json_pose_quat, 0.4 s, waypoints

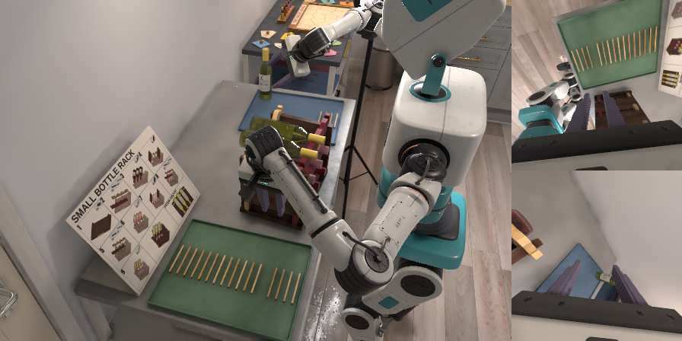R 567 -220 311, 63 -30 -72, 49 -56 67, 72. L 365 347 277, 0 -26 -97, 100 -3 0, 30. Base. Camera 132 1050 1060, 28 -69 -67, -93 -36 -1
{"right": {"position": [0.567, -0.220, 0.311], "rotation": [0.285, 0.850, 0.370, 0.244], "gripper": 0.072}, "left": {"position": [0.365, 0.347, 0.277], "rotation": [0.092, 0.711, 0.691, -0.092], "gripper": 0.030}, "base": [0.000, 0.000, 0.000]}

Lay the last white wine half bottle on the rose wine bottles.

{"right": {"position": [0.605, -0.308, 0.305], "rotation": [0.387, 0.755, 0.513, 0.128]}, "left": {"rotation": [0.091, 0.711, 0.691, -0.092]}}
